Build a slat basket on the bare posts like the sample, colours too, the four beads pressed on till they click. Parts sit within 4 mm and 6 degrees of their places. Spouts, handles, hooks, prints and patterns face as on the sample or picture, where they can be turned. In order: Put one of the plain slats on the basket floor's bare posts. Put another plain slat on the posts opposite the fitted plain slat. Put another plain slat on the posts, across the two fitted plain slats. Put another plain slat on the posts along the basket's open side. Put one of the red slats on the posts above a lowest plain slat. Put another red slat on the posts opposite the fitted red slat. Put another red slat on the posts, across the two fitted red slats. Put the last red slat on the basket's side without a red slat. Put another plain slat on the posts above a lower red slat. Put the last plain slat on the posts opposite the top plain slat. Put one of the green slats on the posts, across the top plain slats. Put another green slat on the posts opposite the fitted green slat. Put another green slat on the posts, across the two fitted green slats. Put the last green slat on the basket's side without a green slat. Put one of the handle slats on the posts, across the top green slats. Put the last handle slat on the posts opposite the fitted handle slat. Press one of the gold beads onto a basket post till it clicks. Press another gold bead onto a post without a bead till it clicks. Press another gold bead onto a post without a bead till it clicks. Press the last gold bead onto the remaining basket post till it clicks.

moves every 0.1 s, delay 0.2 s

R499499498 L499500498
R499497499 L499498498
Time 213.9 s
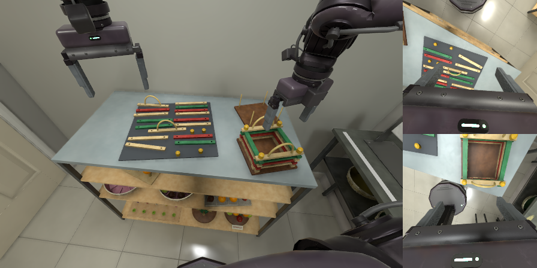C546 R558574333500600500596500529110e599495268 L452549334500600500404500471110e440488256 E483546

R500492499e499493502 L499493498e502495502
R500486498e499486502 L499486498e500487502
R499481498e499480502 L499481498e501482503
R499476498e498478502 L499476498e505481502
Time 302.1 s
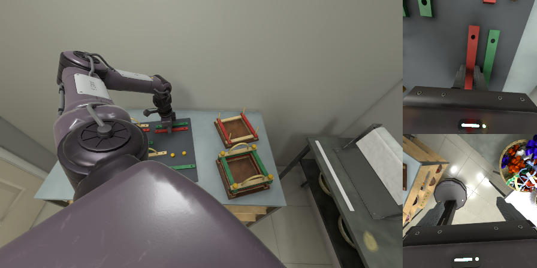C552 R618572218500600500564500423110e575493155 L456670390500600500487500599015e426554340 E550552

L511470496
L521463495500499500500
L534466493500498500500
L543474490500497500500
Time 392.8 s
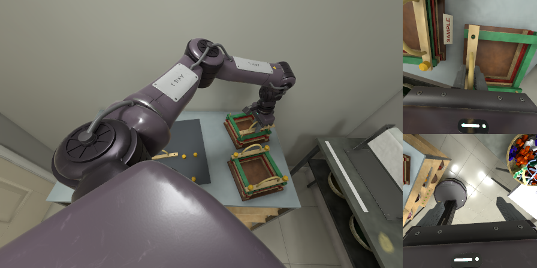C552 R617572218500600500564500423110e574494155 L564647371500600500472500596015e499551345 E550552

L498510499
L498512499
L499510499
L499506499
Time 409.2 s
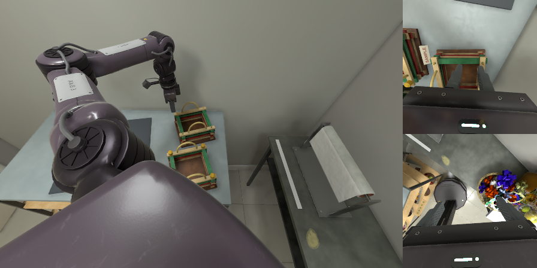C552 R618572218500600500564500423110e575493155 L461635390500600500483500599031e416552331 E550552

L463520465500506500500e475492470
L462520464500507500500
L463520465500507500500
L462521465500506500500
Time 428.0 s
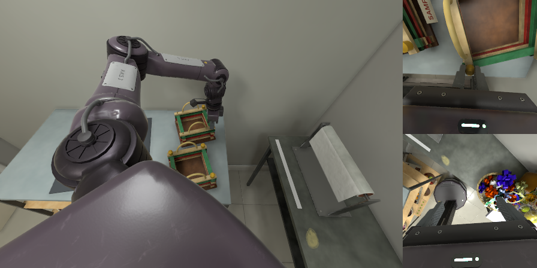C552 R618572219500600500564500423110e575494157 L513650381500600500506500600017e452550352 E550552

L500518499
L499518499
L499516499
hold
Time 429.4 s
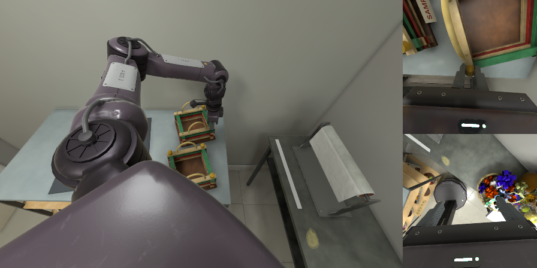C552 R618572218500600500564500423110e575493155 L512651380500600500506500600017e451551350 E550552

hold
L499496499
L499494499
L500494499
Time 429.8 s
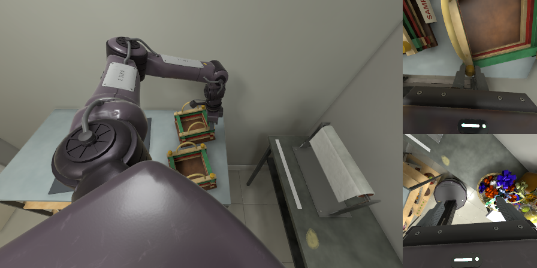C552 R618572218500600500564500423110e574493155 L512651379500600500506500600017e451551350 E550552

hold
hold
hold
L500500499
L500502499500500501515
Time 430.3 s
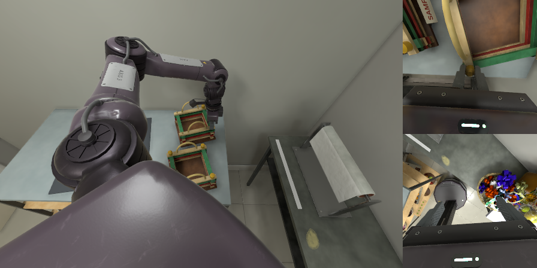C552 R618572218500600500564500423110e574493155 L512650379501600500506500600017e451550350 E550552

hold
hold
hold
hold
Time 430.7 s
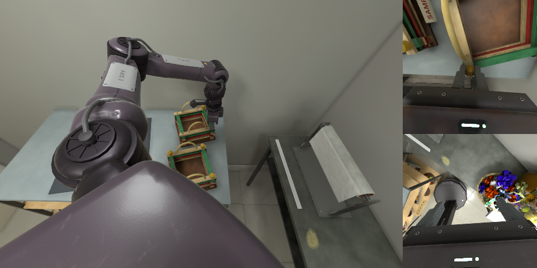C552 R618572218500600500564500423110e574493155 L512651380500600500506500600027e452551351 E550552

hold
L499499498
L499491498
L499480499
L499466499e494488499
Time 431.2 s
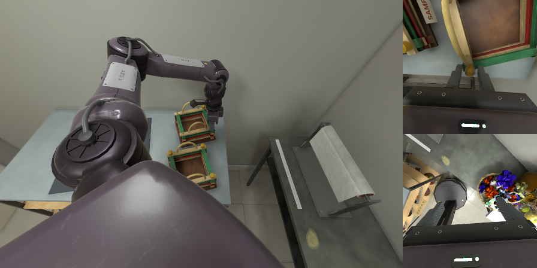C552 R618572218500600500564500423110e574493155 L512650379500600499506501600032e451550350 E550552

L495456498e490487498
L480460495500500500500e477491493
L463474492
L452490490
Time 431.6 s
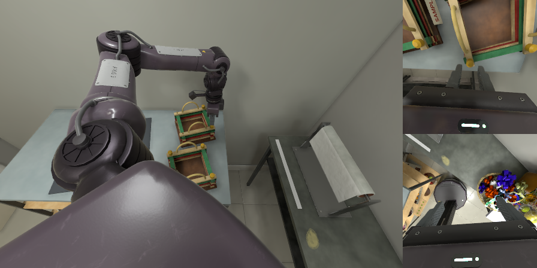C552 R618572218500600500564500423110e574494155 L511635379500600500506500600032e444546348 E550552

L449502488
L450510484
L452513482
L454514479
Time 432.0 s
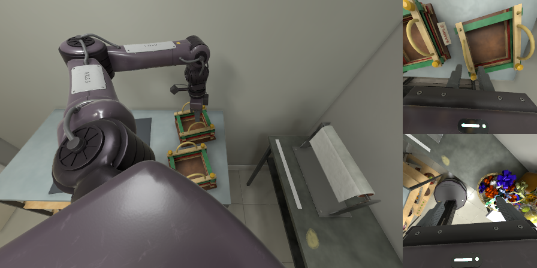C552 R618572218500600500564500423110e575493155 L490631375500600500506500600032e425550339 E550552

L454515477
L454515477e468501466
L454515476e471489466
L456515474e475483465
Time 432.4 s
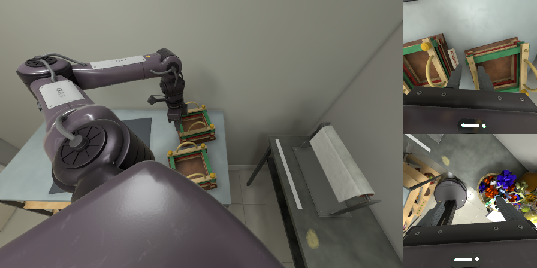C552 R618572218500600500564500423110e575493156 L469638366500600500506500600032e409553324 E550552

L458514472e479484464
L460515469e480488461
L461515467e483491460
L463515465e486490460
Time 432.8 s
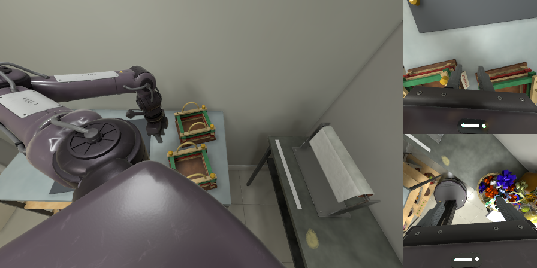C552 R618572219500600500564500423110e575494156 L450645354500600500506500600032e399546307 E550552

L464516463e489490460
L467516462e492488461
L469516461e498478473
L472515463e502471484
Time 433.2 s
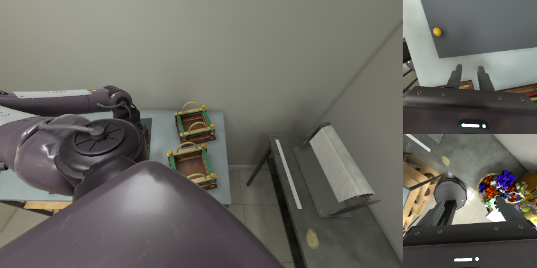C552 R618572219500600500564500423110e575494156 L434653339500600500506500600032e394542290 E550552

L476513468e504473493
L484511478e505480504
L490508487e504486508
L495504493e503493507
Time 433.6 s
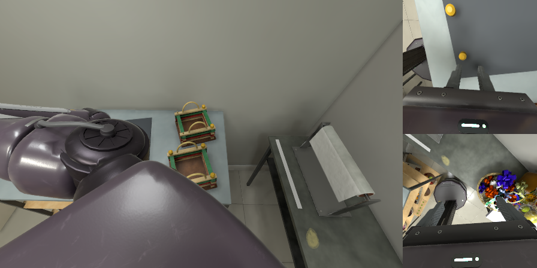C552 R618572219500600500564500423110e576493157 L422659324500600500506500600032e396531287 E550552

hold
hold
hold
L500510500501500500500e501503512
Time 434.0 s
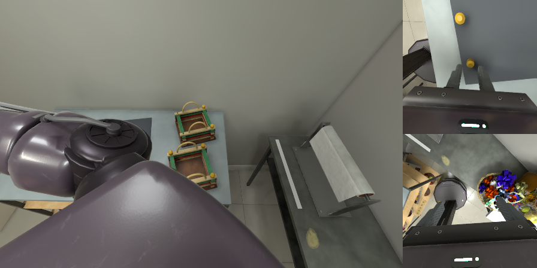C552 R618572219500600500564500423110e576493156 L421661322500600500506500600032e396529288 E550552

L500521500e503507525
L499521500
L500516500
L500509500
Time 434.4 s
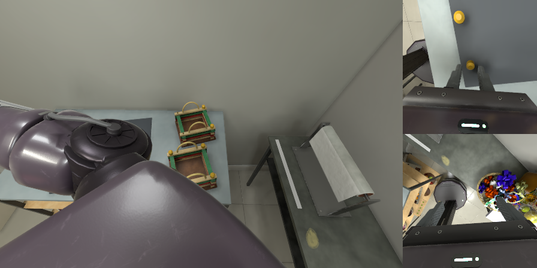C552 R618572219500600500564500423110e576493157 L421667322500600500506500600032e397532296 E550552

hold
hold
L500499498500500500468
L500499499
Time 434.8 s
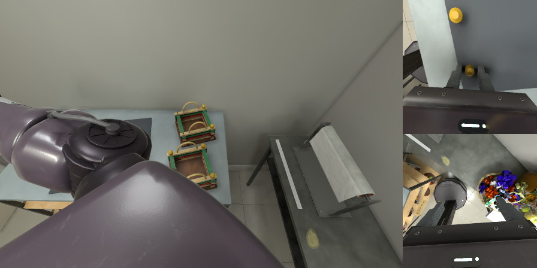C552 R618572219500600500564500423110e576493156 L421670322500600500506500600032e397533297 E550552

hold
hold
hold
hold
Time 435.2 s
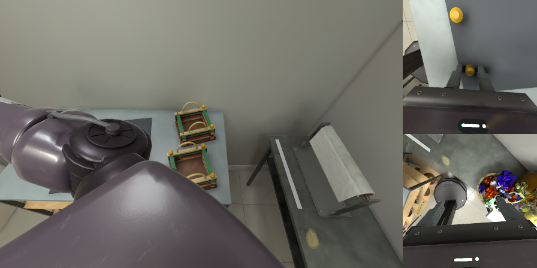C552 R618572219500600500564500423110e576493156 L421670322500600500506500600019e397533297 E550552

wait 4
L499500499
hold
hold
L499492499
L500482501
L505471508
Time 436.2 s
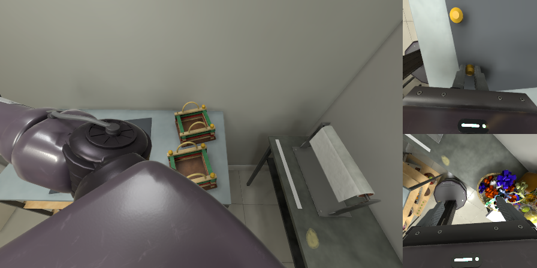C552 R618572219500600500564500423110e575493156 L421670322500600500506500600017e397532297 E550552

L511464518
L517467529e502493499
L522475537
L524482542
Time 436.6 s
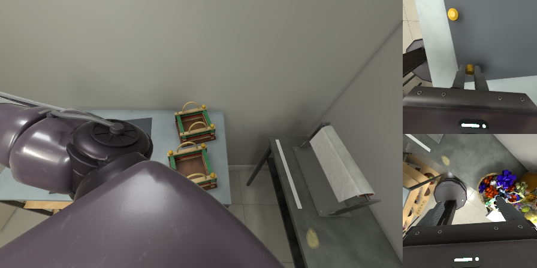C552 R618572219500600500564500423110e576493157 L424657328500600500506500600017e398526294 E550552

L524486544
L524489544
L525491543e508518531
L525492543e510521532
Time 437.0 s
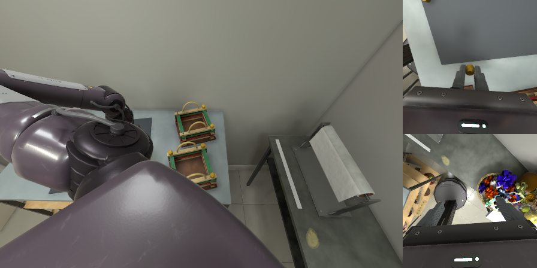C552 R618572219500600500564500423110e575493156 L435649347500600500506500600017e401531305 E550552

L526493544
L525494544
L525495543
L525495543
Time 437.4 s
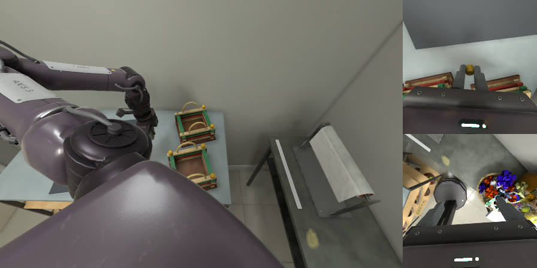C552 R618572219500600500564500423110e576494156 L446646367500600500506500600017e407539320 E550552

L525494544
L525494544
L525495543501500500500
L523497539
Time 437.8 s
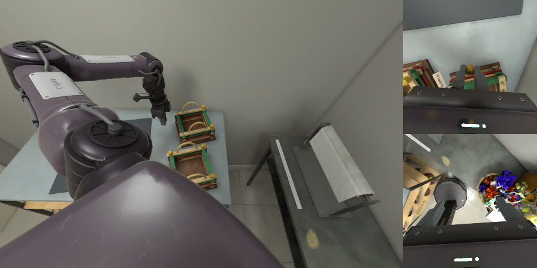C552 R618572219500600500564500423110e575494155 L457644387500600500506500600017e418548334 E550552

L519499533
L511503520
L504506507
L500504500
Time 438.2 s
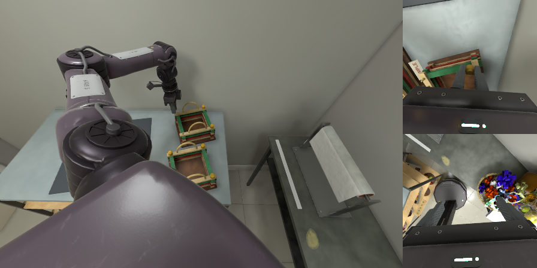C552 R618572218500600500564500423110e575494155 L466644403500600500506500600017e431555342 E550552

hold
hold
L500499499
hold
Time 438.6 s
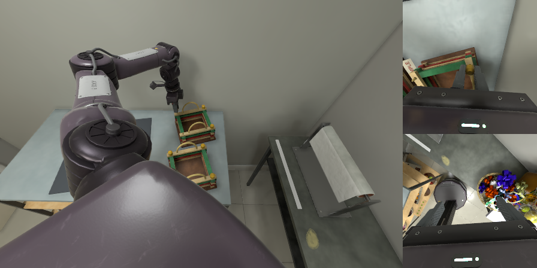C552 R618572218500600500564500423110e575494155 L467646405500600500506500600017e432556343 E550552

L502500499
L502502498
L501504498
L500506498
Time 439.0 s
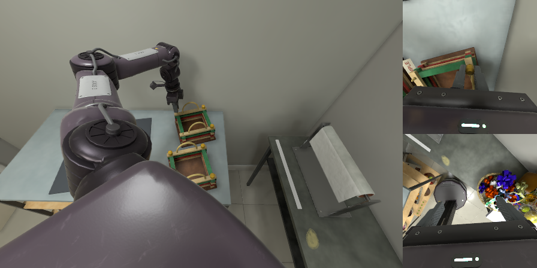C552 R618572218500600500564500423110e575494155 L467646405500600500506500600017e432556343 E550552

L500506498
L500506498
L500506499
L500506499
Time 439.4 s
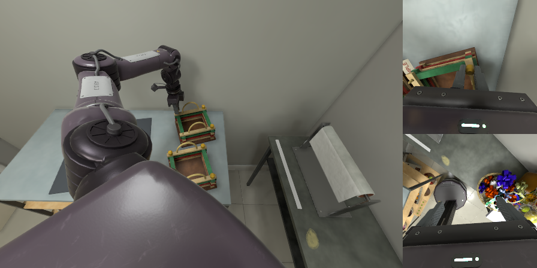C552 R618572218500600500564500423110e575494155 L468649405500600500506500600017e433557343 E550552

L500509498
L500512498
L500515498
L500518498
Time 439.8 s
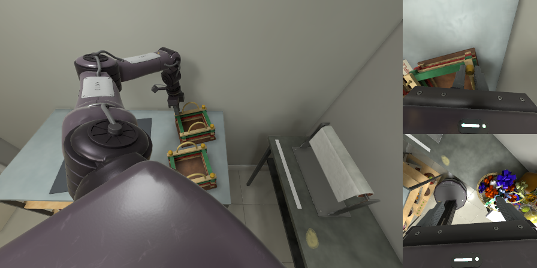C552 R618572219500600500564500423110e575494157 L468650406500600501506499600017e433558345 E550552

L500519498
L500520498
hold
hold
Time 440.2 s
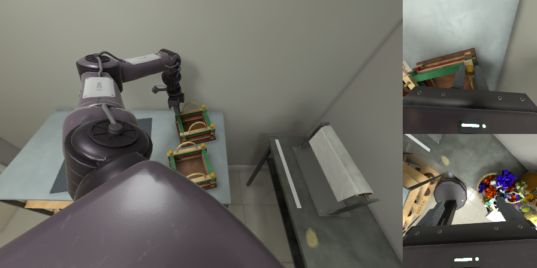C552 R618573219500600500564500423110e575494158 L468652406500600502506498600018e434558346 E550552

L499512498
L499508498
L500503498
L500499498
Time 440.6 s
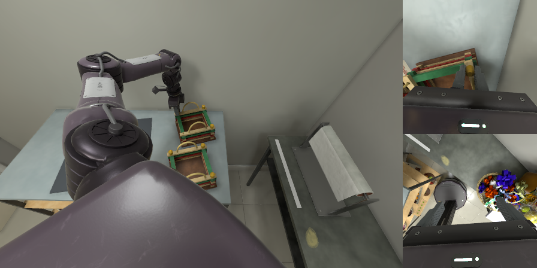C552 R618573219500600500564500423110e575494157 L468651406500600501506499600017e434558345 E550552

hold
hold
hold
hold
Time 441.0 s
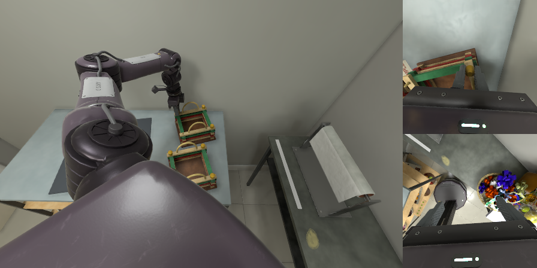C552 R618572218500600500564500423110e575493155 L468651404500600500506500600017e433558343 E550552

L500496498
L500494498
L500494499
hold
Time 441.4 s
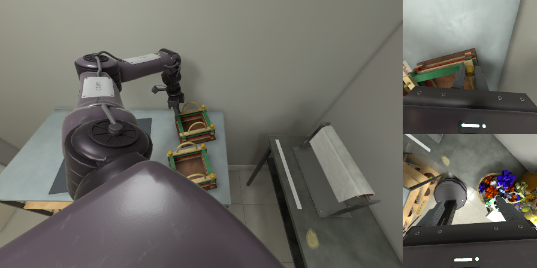C552 R618572218500600500564500423110e575493155 L468651404500600500506500600017e433557343 E550552

hold
hold
L500500499
L500502499500500500515
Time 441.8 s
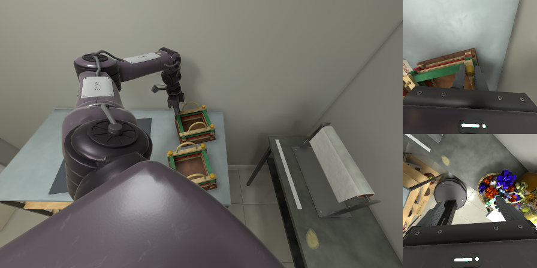C552 R618572218500600500564500423110e575494155 L468650404500600500506500600017e433557343 E550552

L500501498
hold
hold
hold
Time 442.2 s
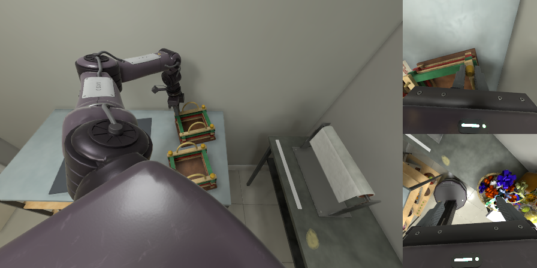C552 R618572218500600500564500423110e575494155 L468651405500600500506500600017e434558343 E550552

L500499498500500500500
L500498499
L500491499
L499481498
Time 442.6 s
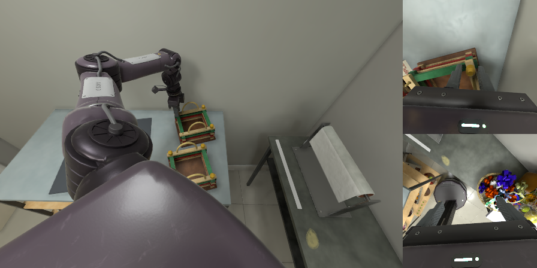C552 R618572218500600500564500423110e575494155 L468651404500600500506500600032e434558344 E550552

L498467496
L495459492
L483471479
L472490465
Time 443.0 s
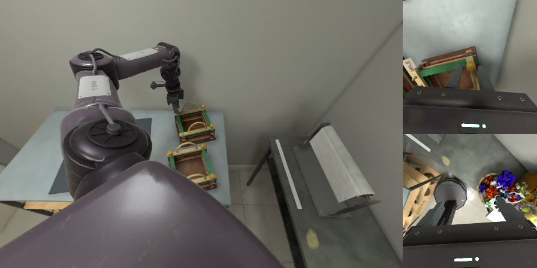C552 R618572218500600500564500423110e575494155 L467641404500600500506500600032e429554341 E550552

L467501458e463481472
L467505457e466483469
L468507459e470484468
L469509459
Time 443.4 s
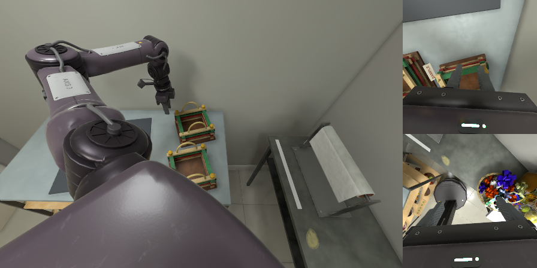C552 R618572218500600500564500423110e575493155 L455636389500600501506499600032e413545329 E550552

L469510459
L468509459
L468509459
L468510459e486487466
